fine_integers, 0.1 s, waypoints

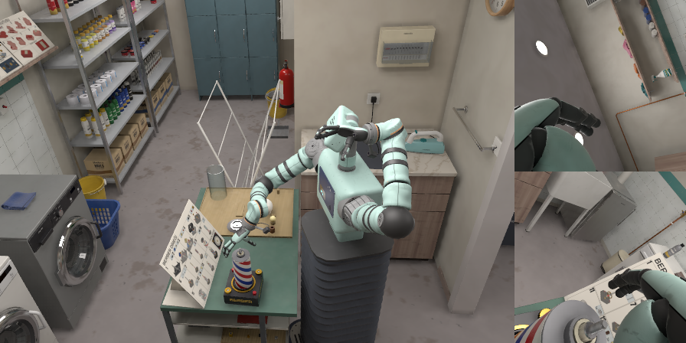R 438 32 1118, 0 0 -100, 97 26 0, 81, tips 13 -24 95, 18 103 95, 3 104 97. L 155 258 1711, 81 54 -21, -58 69 -44, 81, tips 13 10 103, 18 -89 104, 3 -90 105. Base. Camera 511 1226 2340, -11 -81 -57, -98 18 -6
43845,3177,111823,-19115,-24879,1,8060,1279,-2440,9466,1800,10288,9549,309,10373,9675,15548,25833,171073,-9044,15386,861,8060,1280,1041,10329,1782,-8909,10424,342,-8956,10524,0,0,0

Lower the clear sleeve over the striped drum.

44424,-5367,111894,-20412,-23832,-16,8060,1361,-2434,9460,1792,10265,9516,318,10417,9602,15565,25804,171076,-8988,15433,878,8060,1271,1030,10332,1784,-8903,10426,341,-8952,10525,-13,28,2
